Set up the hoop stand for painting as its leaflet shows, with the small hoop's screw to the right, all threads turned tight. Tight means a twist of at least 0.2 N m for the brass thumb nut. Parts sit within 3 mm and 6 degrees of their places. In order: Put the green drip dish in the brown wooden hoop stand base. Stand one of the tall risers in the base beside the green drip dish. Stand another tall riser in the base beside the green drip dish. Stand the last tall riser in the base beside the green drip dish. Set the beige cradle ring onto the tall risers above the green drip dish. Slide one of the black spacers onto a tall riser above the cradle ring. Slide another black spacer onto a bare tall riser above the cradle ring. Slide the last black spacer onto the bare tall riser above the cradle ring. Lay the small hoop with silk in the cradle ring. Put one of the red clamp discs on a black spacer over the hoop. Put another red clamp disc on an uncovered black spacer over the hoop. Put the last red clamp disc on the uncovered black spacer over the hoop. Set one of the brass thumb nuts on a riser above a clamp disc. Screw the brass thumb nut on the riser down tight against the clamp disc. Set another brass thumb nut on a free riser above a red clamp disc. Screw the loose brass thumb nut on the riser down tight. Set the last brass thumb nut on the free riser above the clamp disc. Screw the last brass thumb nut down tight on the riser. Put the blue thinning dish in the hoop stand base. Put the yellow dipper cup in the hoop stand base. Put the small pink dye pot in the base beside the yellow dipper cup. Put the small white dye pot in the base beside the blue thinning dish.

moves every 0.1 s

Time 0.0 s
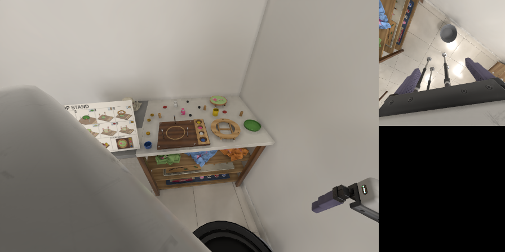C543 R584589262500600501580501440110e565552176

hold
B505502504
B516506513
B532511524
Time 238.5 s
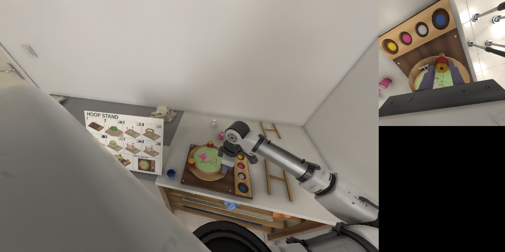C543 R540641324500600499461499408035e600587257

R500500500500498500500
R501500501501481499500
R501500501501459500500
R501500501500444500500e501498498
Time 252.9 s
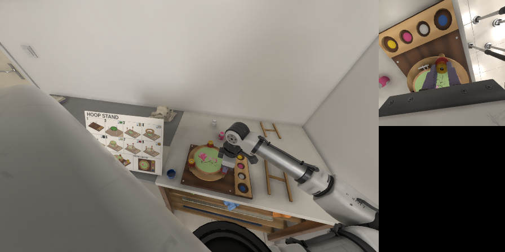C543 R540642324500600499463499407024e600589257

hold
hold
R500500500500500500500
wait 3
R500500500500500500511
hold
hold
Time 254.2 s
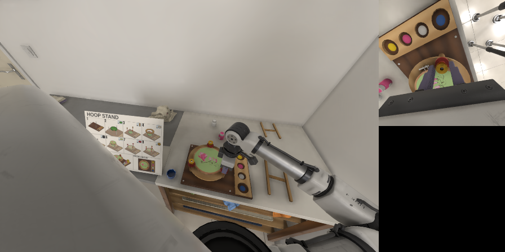C543 R540642324500600499460499408035e600589257

R501500500500470500500
R501501500500450500500e500498499
R501501500500441500500
R500500500499439500500
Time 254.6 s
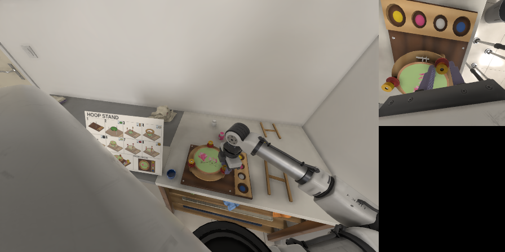C543 R540642324500600500517500401035e600589256

R500500500499439500500e500496501
R500500500499439500500
R500500500499439500500
R500499500499439500500e501497499
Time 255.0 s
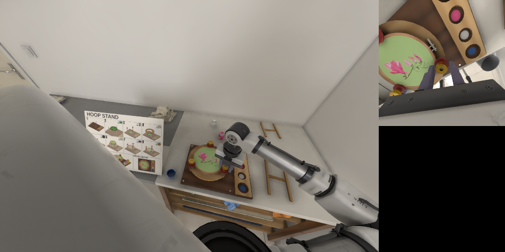C543 R540642324501600500590499457035e600588256

R500500500499440500500
R500500500499440500500
R500500500499439501500e499497501
R500500500499439501500
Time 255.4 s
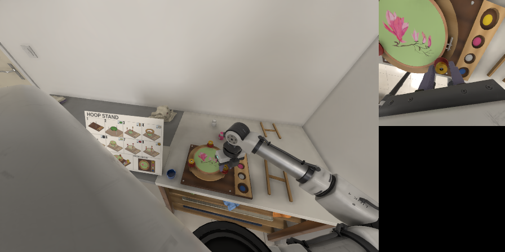C543 R540642324500600500592500539035e600587256

R500500500499439500500
R500500500499439500500e500499501
R500500500499439500500
R500500500500440500500e499496501
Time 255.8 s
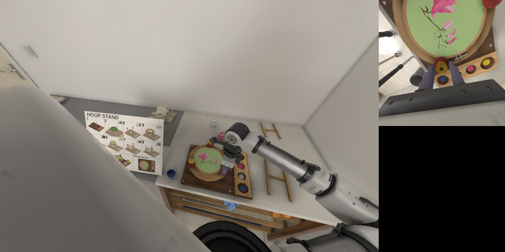C543 R540642324500600499532500595035e600587256

R500500500500440500500
R500500500499439500500
R500500500499439500500e500498500
R500500500499439501500
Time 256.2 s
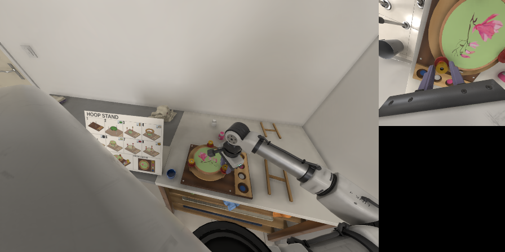C543 R540642324501600500450500587035e600586256

R500500500499439501500
R500500501499439500500e500499501
R500500501500439500500
R500500500500440500500e500497499
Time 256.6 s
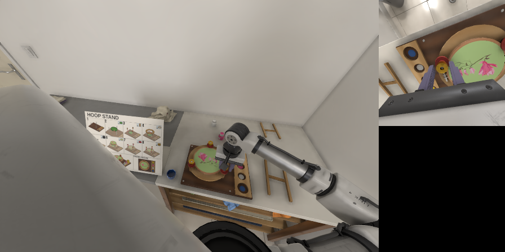C543 R540643325500600500402500520035e600586257

R500501499499440500500
R500500500499448500465
R500500500499469500500
hold
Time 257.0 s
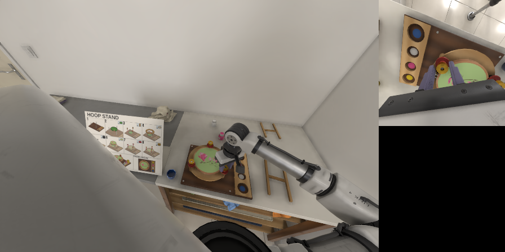C543 R540643324501600500407500463027e600586256

hold
hold
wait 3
R501500500501522500500e500496499
R501500500501544500500
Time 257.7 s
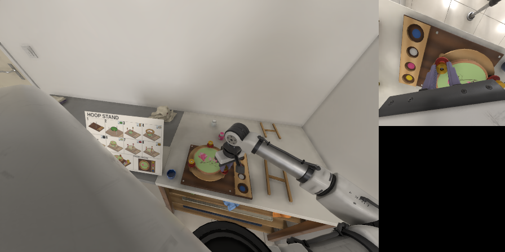C543 R540642324500600500404500471024e600585256

R501500500501556500500
R501500500501557499500
R501500500501557499500e500499500
R501500501501557499500
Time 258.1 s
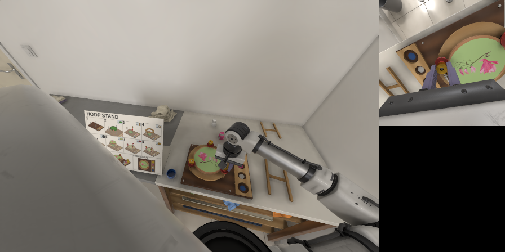C543 R540642324500600500412500547024e600585256

R501500500501557499500
R501500500501557499500e500501500
R501500500501557499500
R501500500501556499500e500500500
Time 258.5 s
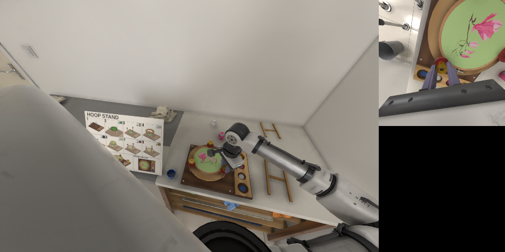C543 R540643324500600500471500596024e600586256

R501500500501556499500
R501500500501556500500e500500499
R501500500501557500500
R501500500501557499500e501499499
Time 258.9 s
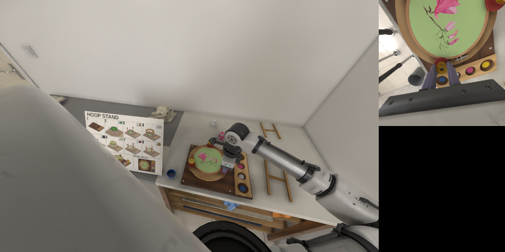C543 R540642324500600500547500588024e600587256

R501500500501556499500
R501500500501556499500
R501500500501557499500e500500500
R501500500501557499500
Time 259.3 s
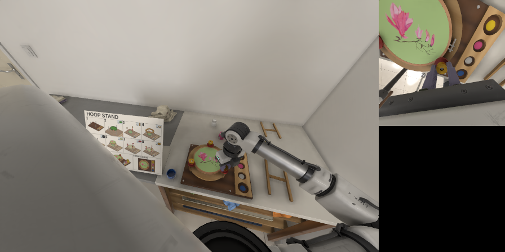C543 R540642324500600499596500529024e600587256

R501500500501556499500
R501500500501556499500e499501501
R501500500501556499500
R501500500501557499500e500499500
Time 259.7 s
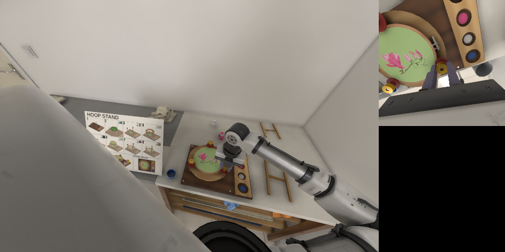C543 R540643324500600500589500453024e600589256

R501500500501557499500
R501500500501557499500
R501500500501556499500e499502501
R501500500501554499500
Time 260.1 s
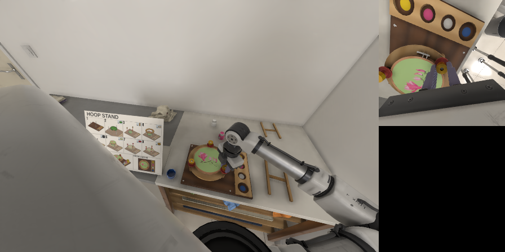C543 R540642324500600500529500404024e600589256

R501500500501542499500
R501500500501528499500e500500500
R501500500501520500500
R501500500501519500500
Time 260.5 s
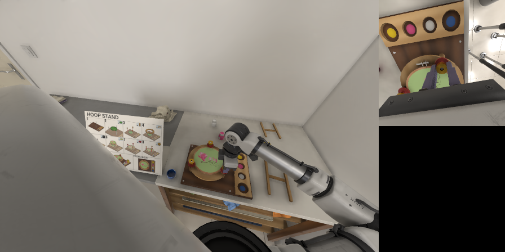C543 R540642324500600500483500401024e600590256

R501500500500519500500
R501500500500517499500
R501500500500511499500
hold
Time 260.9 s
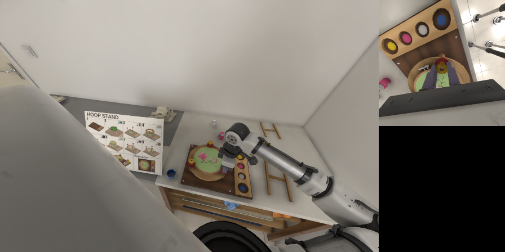C543 R540642324500600500461500408024e600591256

hold
R501500500500500500511
hold
hold
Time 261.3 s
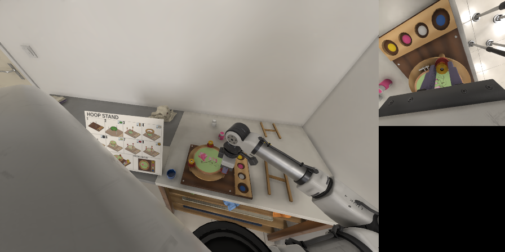C543 R540642324500600500460500408035e600591256

hold
R500500500500496499500
R500500500500476500500e500496500
R500500500500454500500
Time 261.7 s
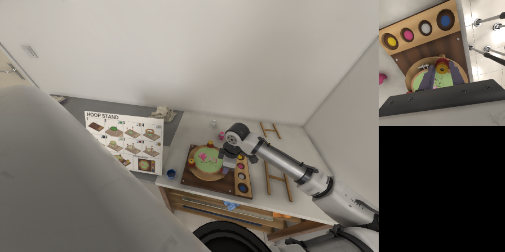C543 R540643324500600500480500402035e600590256

R500500500499441500500e500495501
R500500500499438500500
R500500500499438500500e501495499
R500500500499439501500
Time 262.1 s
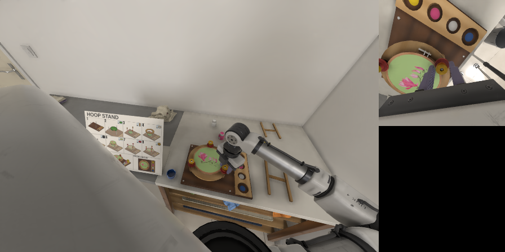C543 R540642324501600500561500421035e600589256

R500500500499439500500
R499500500499438500500e500497501
R499500500499438500500
R500500500499438500500
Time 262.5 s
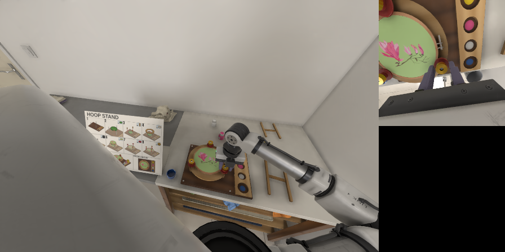C543 R540642324501600500600499494035e600588256

R500500500499439500500e501497499
R500500500499439500500
R500500500499439500500e500497500
R500500500499438500500
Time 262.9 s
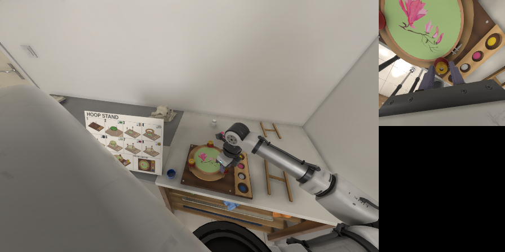C543 R540643324501600500570500571035e600587256

R500500500499438500500e500497500
R500500500499438500500
R500500500499439500500
R500500500499439500500e501497499
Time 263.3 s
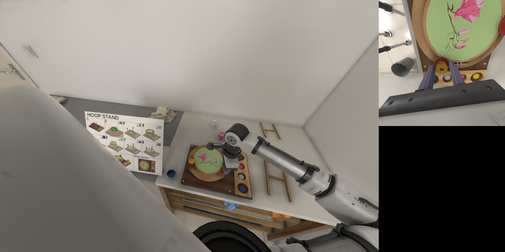C543 R540643324501600500503500600035e600587256

R500500500499438500500
R500500500499438501500
R500500500499439501500e500499499
R500500500499443500465
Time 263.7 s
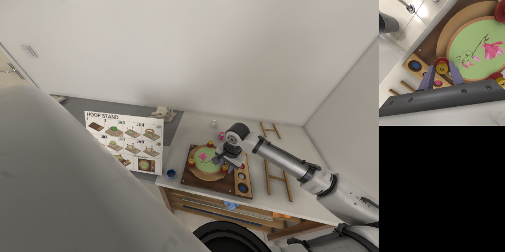C543 R540643324500600500420500560035e600586256

R500500500500462500500
R500501500500484500500
hold
hold
hold
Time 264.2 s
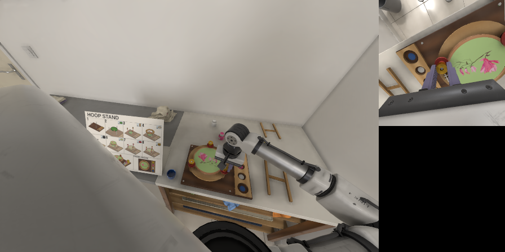C543 R540643324500600500408500539024e600586256

hold
hold
R501500500500522500500e500498500
R501500500500545500500
R501500500501557499500
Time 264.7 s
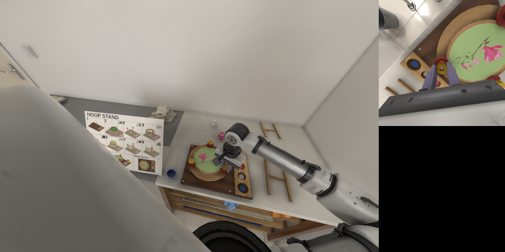C543 R540643324500600500429500571024e600586256

R501500500501558499500e500501500
R501500500501558499500
R501500500501558500500e500500499
R501500500501558500500
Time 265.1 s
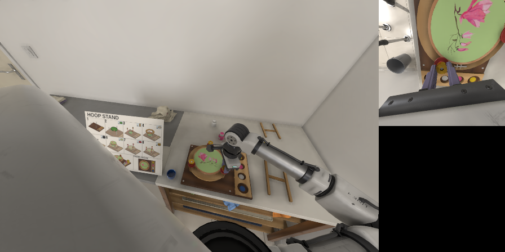C543 R540643324500600500491500600024e600587256

R501500500501558500500e500500499
R501500500501558499500
R501500500501558499500
R501500500501558499500e500499500
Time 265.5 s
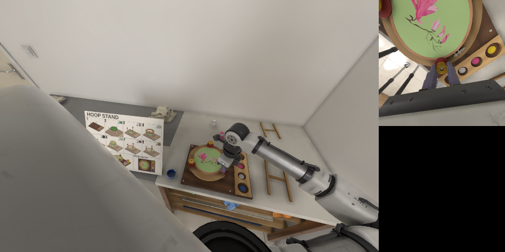C543 R540643324500600499573501568024e600587256

R501500500501558499500
R501500500501557499500
R501500500501557499500
R501500500501558499500e499500501
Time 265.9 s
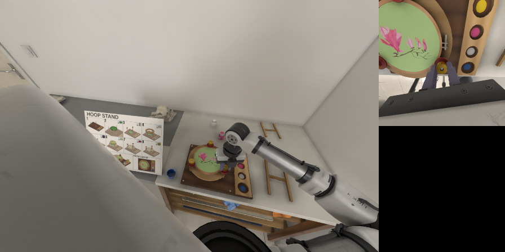C543 R540642324500600499600500495024e600588256

R501500501501558499500
R501500500501558499500
R501500500501555499500e499501501
R501500500501541499500
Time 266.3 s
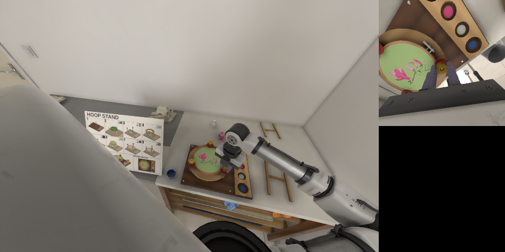C543 R540643324500600500568500427024e600589256

R501500500501525499500
R501500500500514499500
R501500500500509499500
hold
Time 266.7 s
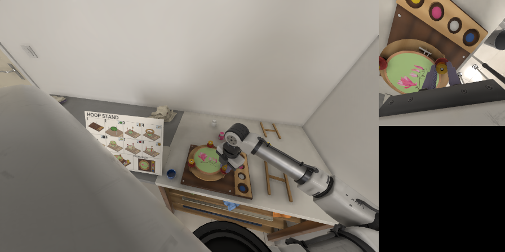C543 R540643324500600500554500416025e600589256

R501500500500502500500
hold
hold
R501500500500501500515
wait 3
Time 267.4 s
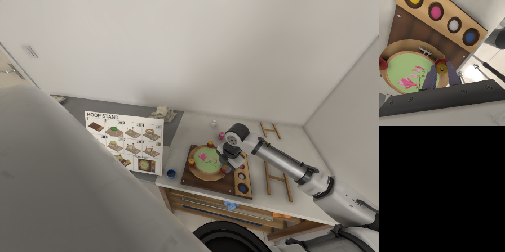C543 R540643324500600500554500416025e600590256

hold
hold
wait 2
R499491500500499500528
R498482500500497500500
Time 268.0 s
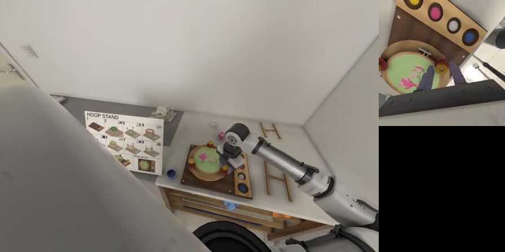C543 R540642324500600500554500416040e600589256

R492476500500491500500
R484476501500483500500
R471480502499476500500e495486527
R459486502499472500500e492489538
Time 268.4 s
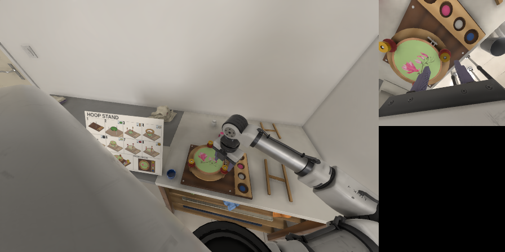C543 R536634325500600500566500425059e599584262

R449493502500468500500e486494546
R445499503500466500500e481497552
R443502503500464500500
R442506503499464500500
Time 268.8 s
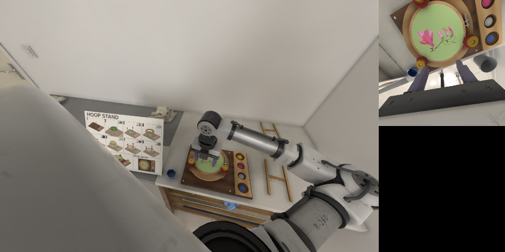C543 R516631325501600500592499462068e592582282

R442509503500464501500
R444512504500465501500
R447516503500466500500
R451520503500467500500e463506540
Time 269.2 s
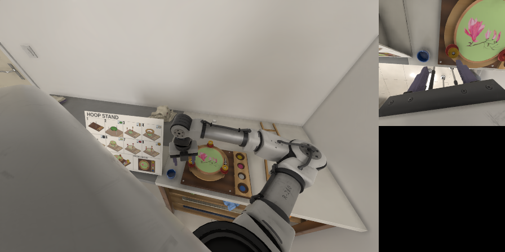C543 R490636326501600500599499517068e577585303

R459525502500470500500
R468528502500473501500
R478532501500475501500
R487533501500478500500
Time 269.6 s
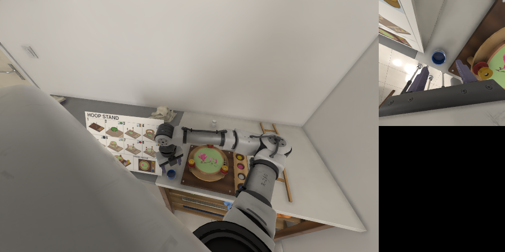C543 R476648326500600500584500554068e566590313

R494528500500485500500
R498519500500493500500
R500509501
hold
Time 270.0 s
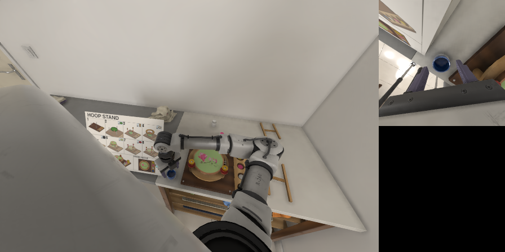C543 R475656326501600500576500565068e564595314

hold
R501500500
hold
hold
hold
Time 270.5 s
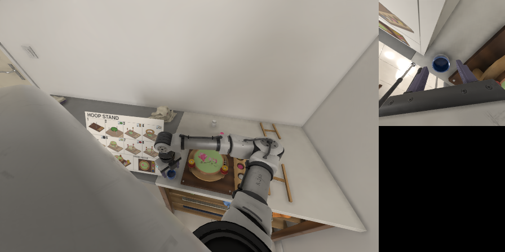C543 R475657327500600500576500565068e565595314

R499505499
R500510498
R500514497e500504500
R500515497
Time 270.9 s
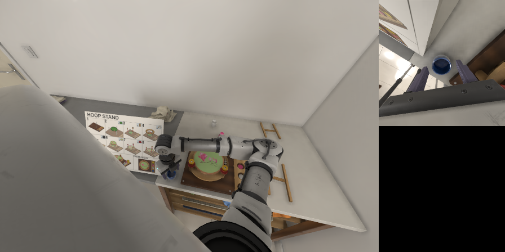C543 R475660326500600500576500565068e564596313

R500512499
R500508500
R500504500
hold
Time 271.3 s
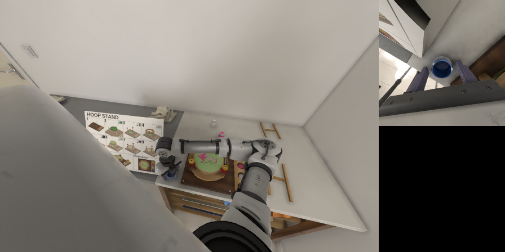C543 R475663326500600500576500565068e564597313

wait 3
R500500500500499500460
R500500500500499500460
R500500500500500500460
hold
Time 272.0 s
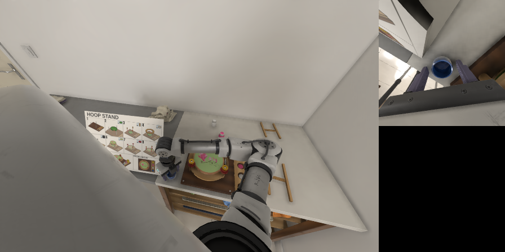C543 R475663325500600500576500565061e564597313

hold
R500500500500500500460
R500500500500500500490
R500500500500500500490
R500496500500500500490
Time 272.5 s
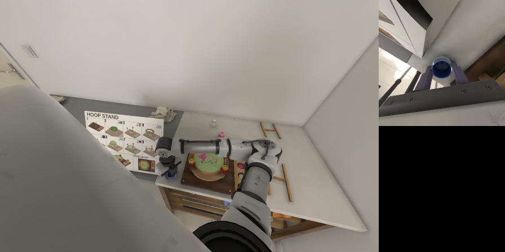C543 R475663325500600500576500565046e564597313

R500487500
R503475500
R506464499
R513459497e512477493
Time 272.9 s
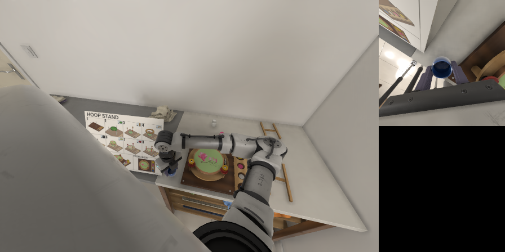C543 R476654325500600500576500565046e566593313

R520460495e518477487
R530465494e526481478
R538470492e533485469
R545475491e537488461
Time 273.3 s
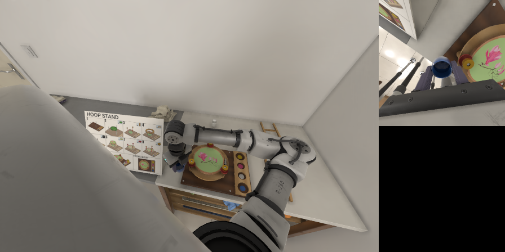C543 R489637323500600501576500565046e576584305

R550479490499500500500e538493454
R552484489e537497448
R553489488e535500443
R554492489e528500442
